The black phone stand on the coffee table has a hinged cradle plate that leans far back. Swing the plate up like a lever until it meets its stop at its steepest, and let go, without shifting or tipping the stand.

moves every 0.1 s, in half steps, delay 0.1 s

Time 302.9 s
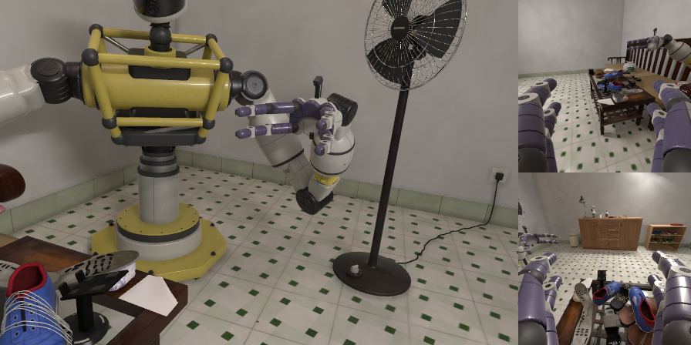C517 R360516390596512476476499403202t529383735i529616735m471616735r471384735e235570498 L517542479440507420420502560202t529617735i529383734m471383734r471617734e568634611

hold
L493500488502498498500
L484498473504496496500
L470498452508492493500
L459498435509488491500e508470425
L450496422511486489500e501464406
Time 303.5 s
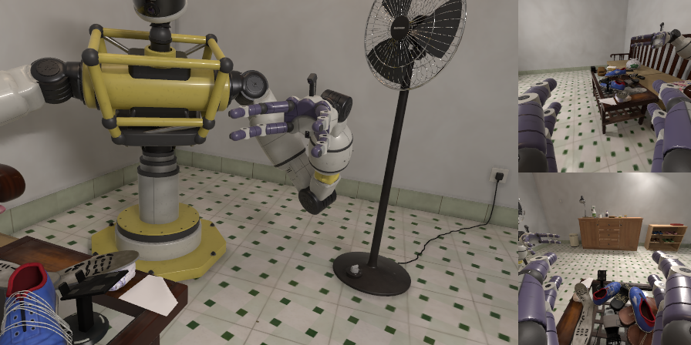C517 R360516390596513477476500403202t529383735i529616735m471616735r471384735e236570498 L513542471444512418418503557202t529617735i529383734m471383734r471617734e569632605

L445496412513484487500e494456392
L443496410513484487500e487450385
L441500410513484487500e477450385
L443504408513484487500e469450386
L439500406513484487500e459446387
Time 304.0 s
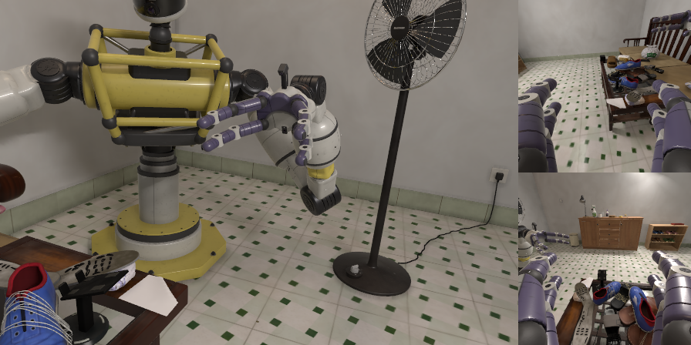C517 R360516390596513477477500403202t529383735i529616735m471616735r471384735e236570498 L499543448457528414411506546202t529617735i529383735m471383735r471617735e567620577

L441502408513484487500e454444391
L441504408513484487500e448442398
L441508408513484487500e443442404
L441508408513484487500e439442410
L441510408513484487500e435440415
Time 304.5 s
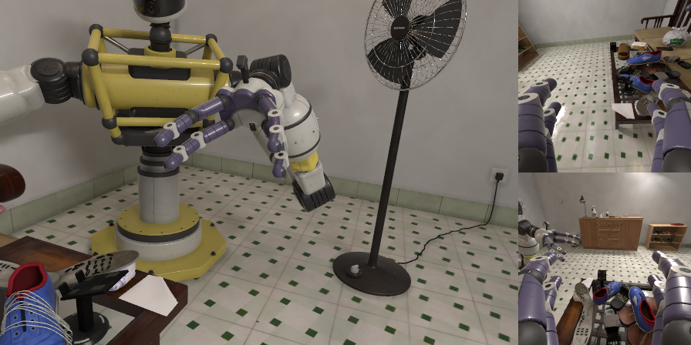C517 R360516390596513477477500403202t529383735i529616735m471616735r471384735e236570498 L484545423473543414407511535202t529617735i529383735m471383735r471617735e555606549

L439514408513484487500e442434422
L439518410511484487500e473412432
L439518410511484487500e497384436
L443524410511486487500e500370440
L443526410511488487500e488364443
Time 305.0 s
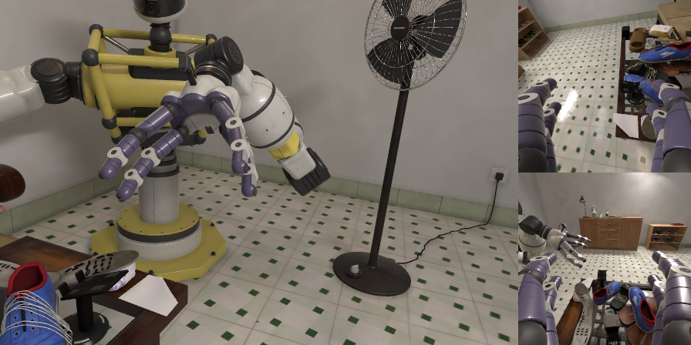C517 R360516390596513477477500403202t529383735i529616735m471616735r471384735e236570498 L469550398493556417404519522202t529617735i529383735m471383735r471617735e544583528

L450530420509490491500e479382455
L461526433506494496500e470426468
L472520454502500498500
L484516473
L491506489498504502500
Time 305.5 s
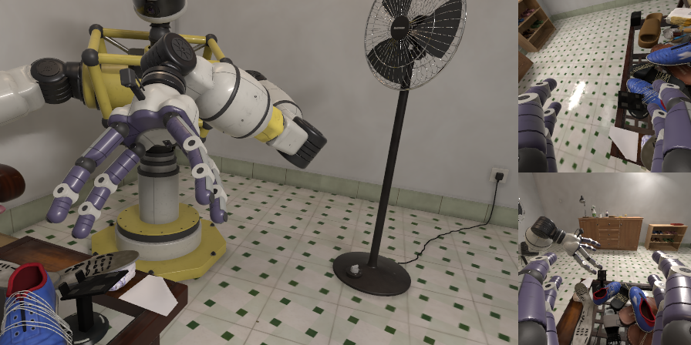C517 R360516390596513477476500403202t529383735i529616735m471616735r471384735e236570498 L459558381504562422404525515202t529617735i529383735m471383735r471617735e535558517

hold
hold
L500502500
hold
L504506494e506494502
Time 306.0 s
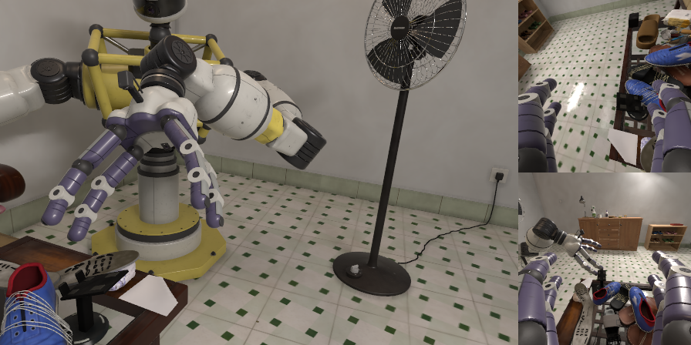C517 R360516390596512476476500403202t529383735i529616735m471616735r471384735e235571498 L458558380503562421404525516202t529617735i529383735m471383735r471617735e535558517

L507518483e516480503
L508530479e516484503
L508538479
L507542485
L503534492
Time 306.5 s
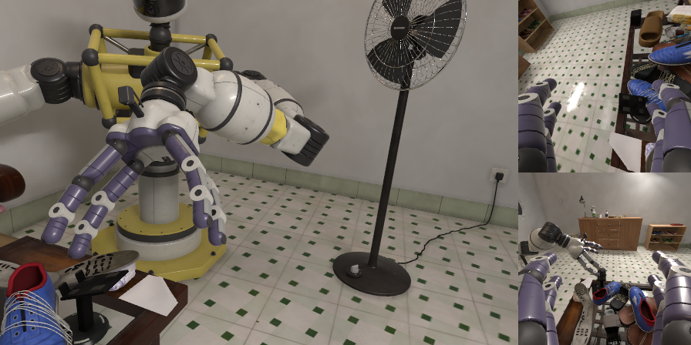C517 R360516390596512476476500403202t529383735i529616735m471616735r471384735e235570498 L460564375503562421404525516202t529617735i529383735m471383735r471617735e537556517

L500522498
L500516500
L500516500
L502516500
L500516500
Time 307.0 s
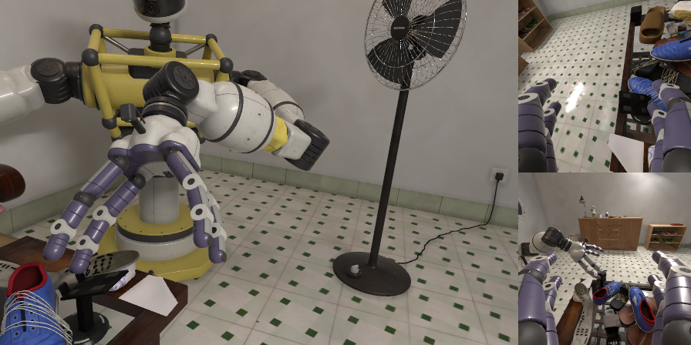C517 R360516390596512476476500403202t529383735i529616735m471616735r471384735e235570498 L460570375502561421404524516202t529617735i529383735m471383735r471616735e538559518

L498518500
L496520500
L496520500
L498518500r500501500
L498518500
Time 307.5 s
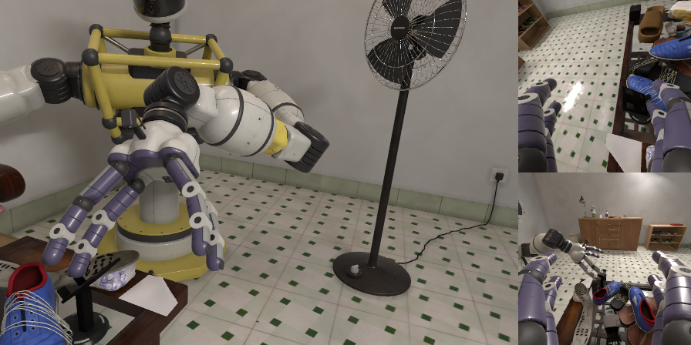C517 R360516390596512476476500403202t529383735i529616735m471616735r471384735e235571498 L459572375501562421404522516202t529617735i529383735m471383735r471616735e538561518

L500516500
L500518500
L502518500
L502518500
L502520500
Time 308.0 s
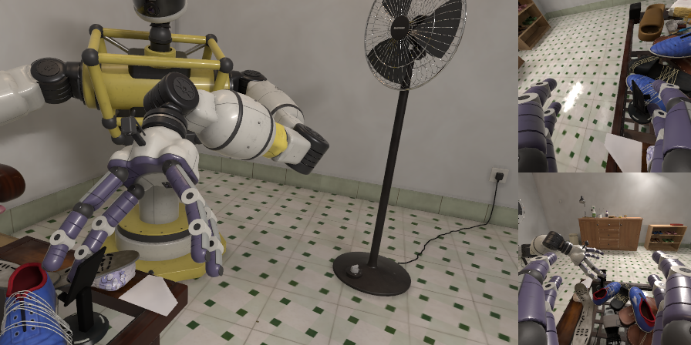C517 R360516390596512476476499403202t529383735i529616735m471616735r471384735e235571498 L459575375501562421404522516202t529617735i529383735m471383735r471617735e538563519

L502522498
L502522498
Lr500502499
hold
hold
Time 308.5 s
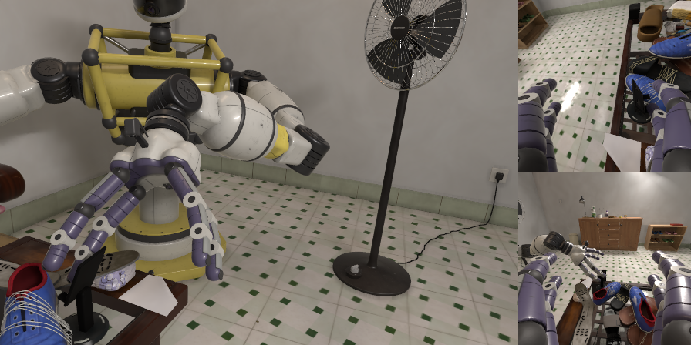C517 R360516390596512476476500403202t529383735i529616735m471616735r471384735e236571498 L459576375499562422403520517202t529617735i529383735m471383735r471615735e539564519

L502516500r500503499
L500508500
L498498500r500504499
L496486500
L496474500
L498462500e491480493
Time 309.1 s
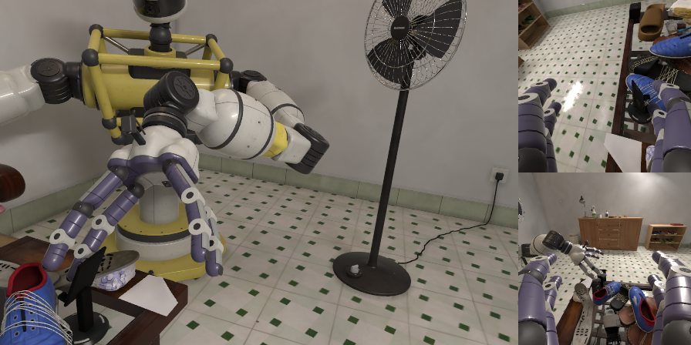C517 R360516390596512476476500403202t529383735i529616735m471616735r471384735e235571498 L459574375501562421404523516202t529617735i529383735m471383735r471618734e538562519

L498456502r500499500
L493454509r500498500
L483448519
L479438546r500499500
L479434570
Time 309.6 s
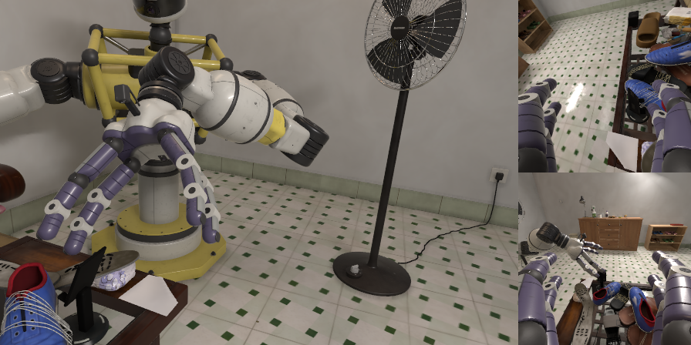C517 R360516390596512476476500403202t529383735i529616735m471616735r471384735e236571498 L457561378502561421404524516202t529617735i529383735m471383735r471617734e537556517

L486440577e514482503
L494448575e514486503
L500464560
L503476540
L501490520
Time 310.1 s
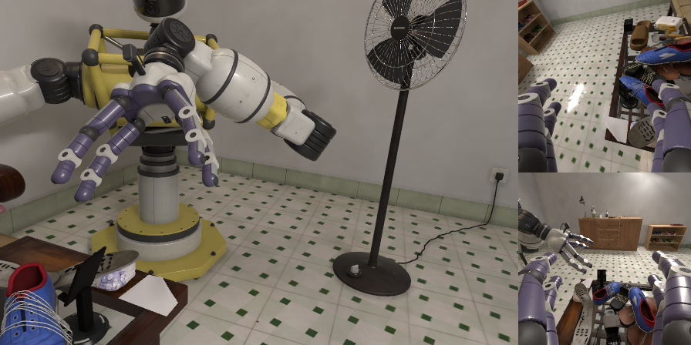C517 R360516390596512476476500403202t529383735i529616735m471616735r471384735e235571498 L454547397502560420404525516202t529617735i529383735m471383735r471617734e542552518

L502498506
hold
hold
L500500500
hold
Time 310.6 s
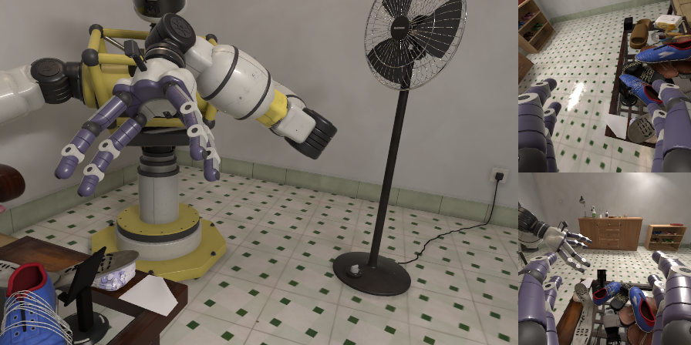C517 R360516390596512476476500403202t529383735i529616735m471616735r471384735e235571498 L455546399502561421404524516202t529617735i529383735m471383735r471617734e542551518

hold
hold
hold
hold
hold
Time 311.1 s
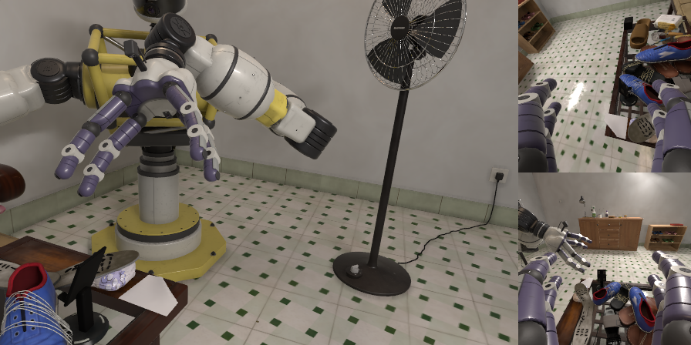C517 R360516390596512476476500403202t529383735i529616735m471616735r471384735e236571498 L455546399502562421404525516202t529617735i529383735m471383735r471617734e542551518

hold
hold
hold
hold
hold
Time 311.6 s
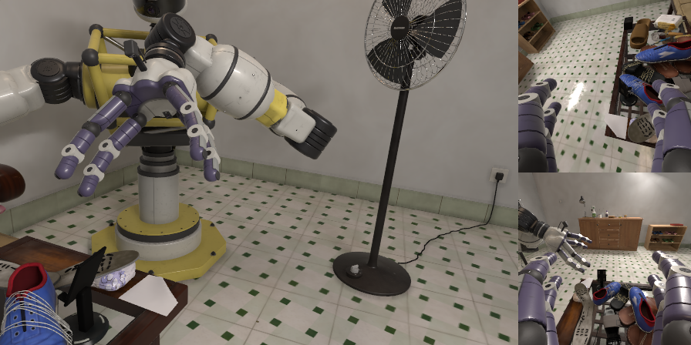C517 R360516390596512476476500403202t529383735i529616735m471616735r471384735e236571498 L455546399502562421404525516202t529617735i529383735m471383735r471617734e542551518

done
